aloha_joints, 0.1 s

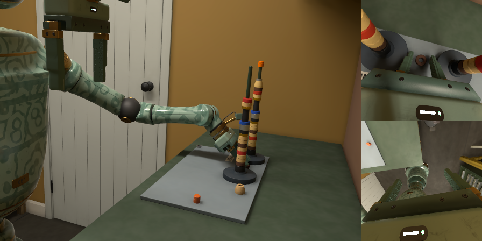R joints 140 37 -103 93 -101 126 -169, 462 -192 360, 0 0 -100, 0 -100 0, 110. L joints 51 41 -28 65 64 -57 -165, 700 440 36, 73 -4 -68, -5 -100 0, 42. Torso joints 301. Base. Camera 764 -660 428, -26 94 -24, 96 28 6
[0.897, 0.716, -0.482, 1.132, 1.119, -1.003, -2.885, 0.38, 2.436, 0.645, -1.803, 1.615, -1.770, 2.192, -2.956, 1.00, 0.301, 0.000, 0.000, 0.000]

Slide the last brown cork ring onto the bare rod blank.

[0.891, 0.711, -0.484, 1.120, 1.113, -0.985, -2.896, 0.38, 2.436, 0.645, -1.803, 1.615, -1.770, 2.191, -2.956, 1.00, 0.301, 0.000, 0.000, 0.000]
